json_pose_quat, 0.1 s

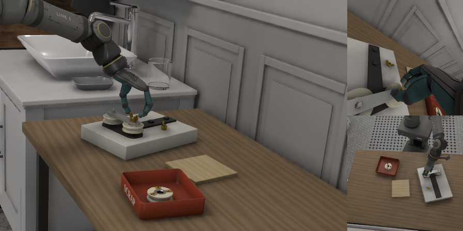R 516 289 950, 0 0 -100, 96 -29 0, 25, tips 25 21 103, 20 60 106, 4 56 103. Base. Camera 318 -1103 1390, 20 93 -30, 98 -19 8
{"arm": {"position": [0.516, 0.289, 0.950], "rotation": [0.000, -0.804, -0.594, 0.000], "gripper": 0.025, "thumb": [0.025, 0.021, 0.103], "index": [0.020, 0.060, 0.106], "middle": [0.004, 0.056, 0.103]}, "base": [0.000, 0.000, 0.000]}

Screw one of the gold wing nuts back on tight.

{"arm": {"position": [0.532, 0.298, 0.968], "rotation": [0.000, -0.766, -0.643, 0.001], "gripper": 0.027, "thumb": [0.022, 0.020, 0.104], "index": [0.020, 0.061, 0.106], "middle": [0.004, 0.060, 0.105]}}
